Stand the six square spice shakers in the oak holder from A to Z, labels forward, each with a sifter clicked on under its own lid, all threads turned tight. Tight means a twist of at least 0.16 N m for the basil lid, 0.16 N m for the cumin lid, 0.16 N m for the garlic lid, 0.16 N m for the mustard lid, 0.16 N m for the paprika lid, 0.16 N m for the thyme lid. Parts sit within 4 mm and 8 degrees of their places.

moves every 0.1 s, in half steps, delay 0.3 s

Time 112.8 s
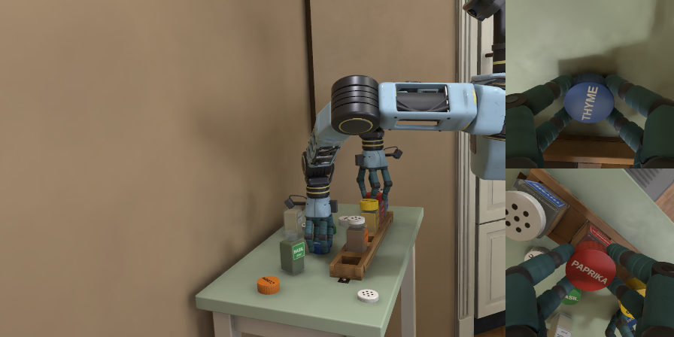C509 R584577557500600500501500400029t519478631i519524630m481523630r481478631e632510614 L538600523500600500538500592028t519522630i519477630m481476630r481522630e550508457

R502502499498644501500i502477491m502476491r502523491e499498498
R502504499498644501500i502477491m502476491r502523491
R501502497500644500500i502477491m502476491r502523491
R499502498500644500500i502477491m502476491r502523491
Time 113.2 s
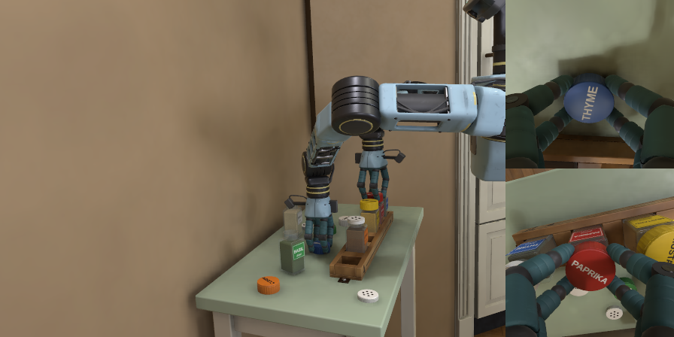C509 R584577557500600500422500437029t519478631i519524630m481523630r481478631e632509614 L538600523500600500538500592028t519522630i519477630m481476630r481522630e550508457

R499502498500644500500i502477491m502476491r502523491e500496500
R500502500500644500500i502477491m502476491r502523491
R502502499501644502500i502477491m502476491r502523491
R502502499501644502500i502477491m502476491r502523491
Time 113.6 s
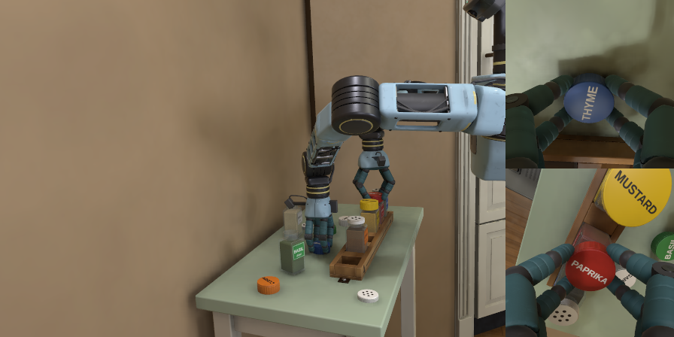C509 R584577557501600500402500521029t519478631i519523630m481523630r481478631e632509614 L538600523500600500538500592028t519522630i519477630m481476630r481522630e550508457

R502502499501644502500i502477491m502476491r502523491e500498500
R500502500500644500500i502477491m502476491r502523491
R500502500500634500500i502477491m502476491r502523491
R502502499500618500500i502477491m502476491r502523491e500496500
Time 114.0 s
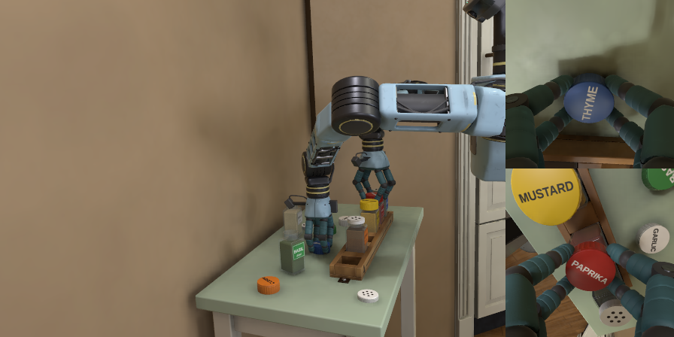C509 R584577556500600500455500589029t519478631i519524630m481523630r481478631e632509614 L538600523500600500538500592028t519522630i519477630m481476630r481522630e550508457

R502502499501592502500i502477491m502476491r502523491
R502502499501560502500i502477491m502476491r502523491
R502502499500534500500i502477491m502476491r502523491e494490494
R501502497500522500500i502477491m502476491r502523491e496468493
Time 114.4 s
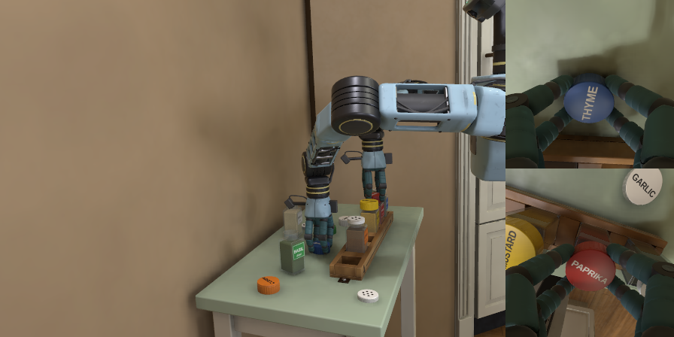C509 R584578556500600500527500596029t519478631i519524630m481523630r481478631e632508614 L538600523500600500538500592028t519522630i519477630m481476630r481522630e550508457

R509506475497510495500i502477491m502476491r502523491e477400458
R510506481498514496500i502477491m502476491r502523491e477314401
R501504502500528500500i502476491m502476491r502522491e487314387
R497504515504542503500t500514495i500477493r500523491e498364394
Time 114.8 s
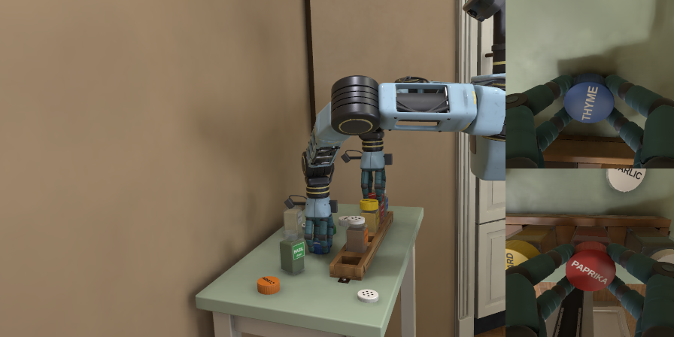C509 R584578556500600499543501590029t519479631i519524630m481524630r481479631e631501612 L539600524500600500538500592028t519522630i519477630m481476630r481522630e550508457

R497504511501546502500e498414406
R501502506500544500500e495432405
R500502504500538500500e494452421
R501502502500528500500e494472446
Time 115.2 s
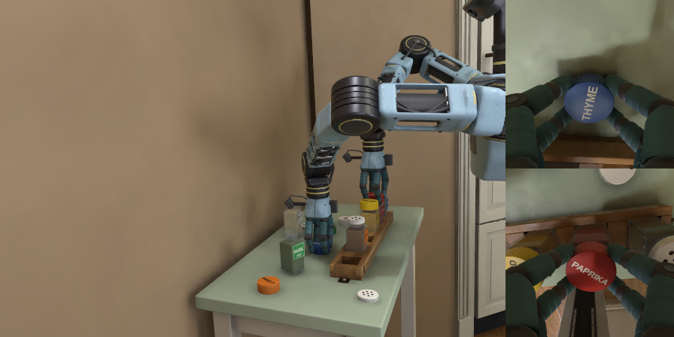C509 R584578556500600500559500581029t519479630i519524630m481524630r481479631e630473593 L538600523500600500538500592028t519522630i519477630m481476630r481522630e550508457

R503502501501520502500
R503500501501514502500e497490477
R502500499500494500500e498506508
hold
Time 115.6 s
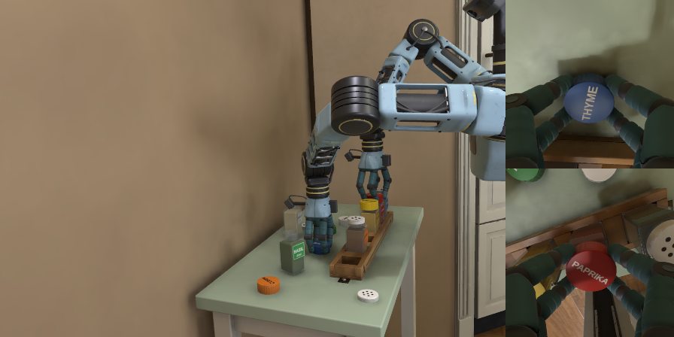C509 R584578556500600500573500568029t519479630i519524631m481524630r481479631e629466582 L538600523500600500538500592028t519522630i519477630m481476630r481522630e550508457

hold
R503500501
hold
Rt499507498i500488496m500488497r500512496
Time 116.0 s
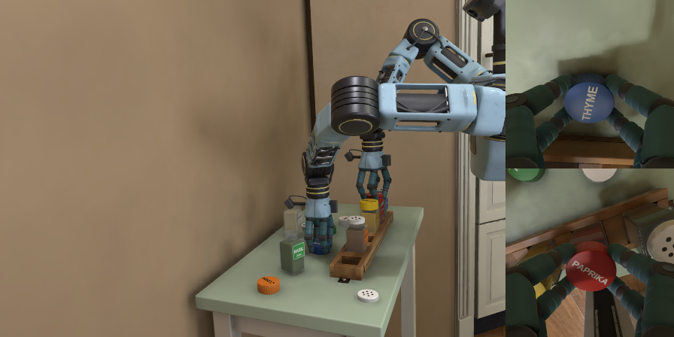C509 R584578556500600499571500571029t519479630i519524631m481524630r481479631e630467583 L538600523500600500538500592028t519522630i519477630m481476630r481522630e550508457

R502500499500502500500t500500501i500500499m500499500r500501500
Rt500498500i500502500m500502500r500498500 Le498514496
Rt500496500i500504500m500504500r500496500 Le496532488
Rt500491500i500508500m500508500r500490500 Le496544480
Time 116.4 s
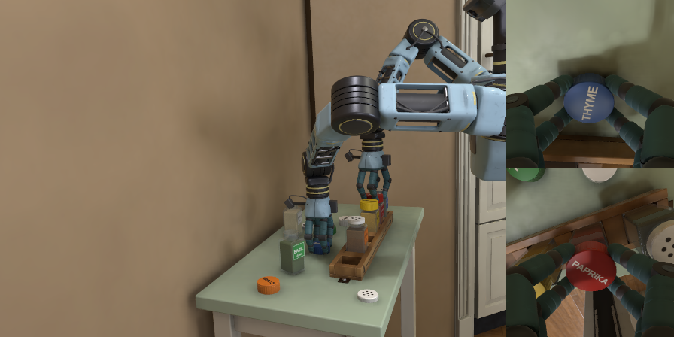C509 R584578556500600499571500570031t519479630i519525631m481525631r481478631e630467583 L538600523500600500538500592028t519522630i519477630m481476630r481522630e550508457

Rt499489500i500508500m500509500r500489500 Le495550478
R502490499t499492500i500506500m500506500r500492500 L502492499500494500500
R503478501t499497500i500501500m500502500r500497500 L502482499500482500500e499514489
R506454515m500499500 L506450503500454500500
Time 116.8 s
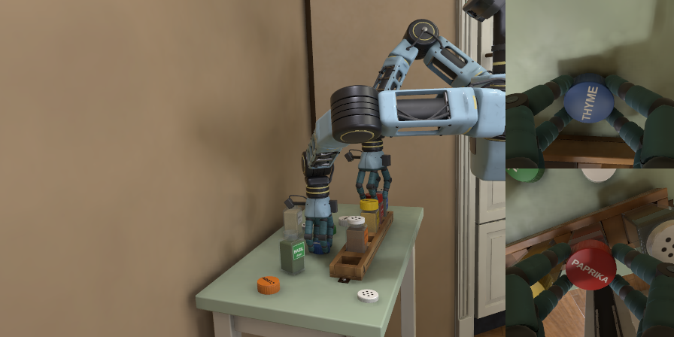C509 R584578556500600499572500570045t519471631i519532631m481531631r481471631e630467583 L538600523500600500538500592028t519522630i519477630m481476630r481522630e549514454

R509436534 L512418510500422500500
R514438565 L531388529500392500500
R520458596e565508574 L554376550500376500500
R524480621e568538602 L580384573498368501500
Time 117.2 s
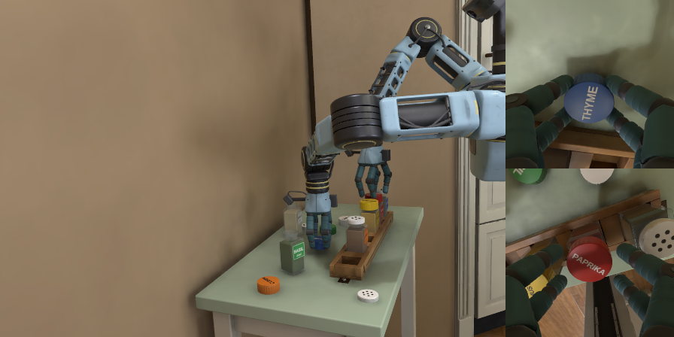C509 R584571559500600499572500570050t518467631i519533631m481533631r481467631e635465586 L539593524500600500514500599028t519522630i519477630m481476630r481522630e549513452

R525494632e573564615 L594404588497364499500
R525500636e576578609 L604438597499364498500
R525500636e578580590 L606468597499364498500
R524500634e573580572 L606488593500364500500
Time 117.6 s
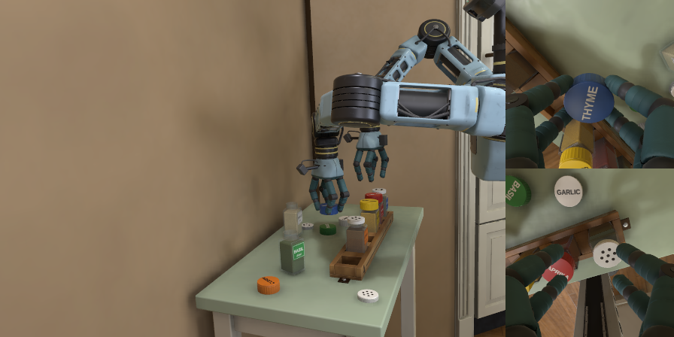C509 R588565578500600499571501570050t518467631i519533631m481533631r481467631e648469603 L551572535499600500438499579028t519522630i519477630m481476630r481522630e551503460

R525500632e569584561 L605496591502362499500
R524502626e560584549 L604498592502362499500
R522502618e548580538 L602500593502364499500
R518502590e533560523 L599500588502372499500
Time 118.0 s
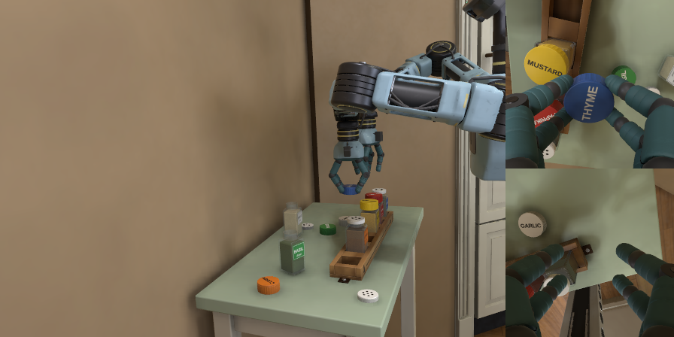C509 R592565602500600498571501570050t518467631i519533631m481533631r481467631e663484618 L570568553499600499400499505028t519522630i519477630m481476630r481522630e557499479

R512500557e516538512 L591500581503382501500
R506498524 L568504559503410501500
R501498506 L542508536503440501500
L519508515504470498500
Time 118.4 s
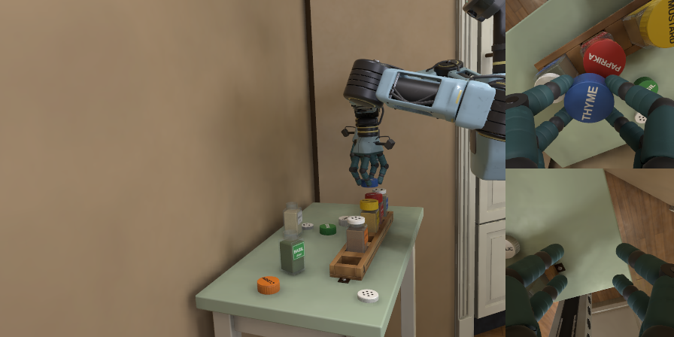C509 R595566620500600498572501570050t518467631i519533631m481533631r481467631e670496623 L587568569500600499427499431028t519522630i519477630m481476630r481522630e569498497

hold
L502502499502498499500
hold
hold
